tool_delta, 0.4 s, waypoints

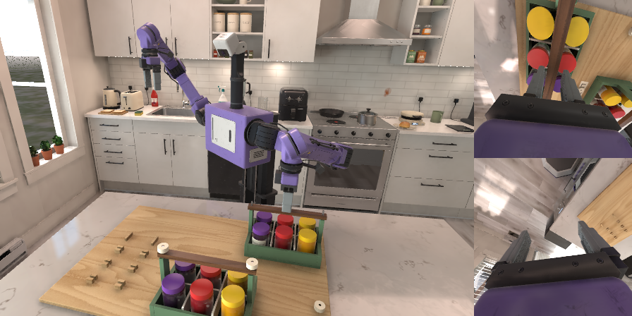R -369 162 1275, 0 100 0, 61 0 -79, 94. L 172 466 791, 0 100 0, -22 0 -98, 34. Base. Camera 1564, 1 36 93, 100 -2 0

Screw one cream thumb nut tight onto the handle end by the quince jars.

R500500501 L535564490500500500507 B500500500
